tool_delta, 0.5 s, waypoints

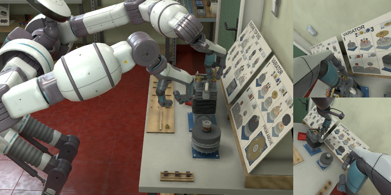R 87 609 1020, 0 100 0, 96 0 29, 9, tips 24 37 133, 26 79 135, 9 54 93. L 266 651 1326, 5 100 3, -85 5 -52, 0, tips 12 -45 154, 33 -67 155, 9 -56 86. Base. Camera 896, -1 49 87, 100 1 0

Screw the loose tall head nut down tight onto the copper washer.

R500500500500500500501t500500500i500500500m500500500 L500499501t497503499i502495500m500500500
